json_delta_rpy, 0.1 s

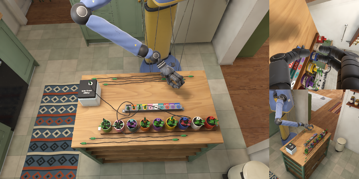R 752 -304 1020, 81 33 -48, 47 14 87, 23, tips 0 -23 158, 15 22 160, -15 22 160. Base. Camera 1235 -768 2071, -48 15 -87, 37 93 -4

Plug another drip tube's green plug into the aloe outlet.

{"arm": {"position": {"x": -8.3, "y": 8.9, "z": -4.0}, "rotation": {"roll": -5.9, "pitch": 0.2, "yaw": 6.2}, "grip": 0.16}}
